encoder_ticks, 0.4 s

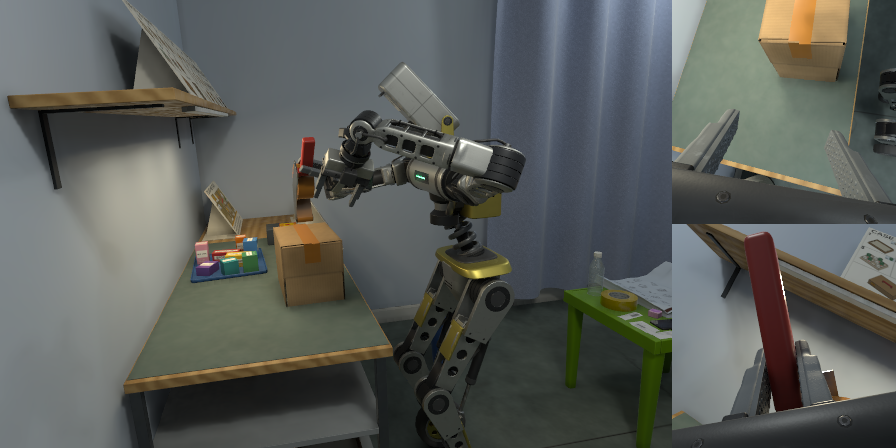R joints 79 15 -79 118 -24 -78 38, 486 65 429, 89 32 33, 3 -76 65, 22. L joints 136 71 -113 102 129 -76 -64, 436 260 365, 28 -55 -79, -94 0 -33, 80. Torso joints 405. Base. Camera 618 1328 556, -16 -96 -23, -98 18 -6
2942,2220,1147,3393,1775,1155,2480,22,3600,2855,767,3206,3511,1188,1317,80,405,0,0,2048

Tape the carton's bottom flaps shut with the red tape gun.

2938,2318,1172,3459,1789,1182,2505,0,3522,2817,763,3201,3559,1264,1208,83,405,0,0,2048
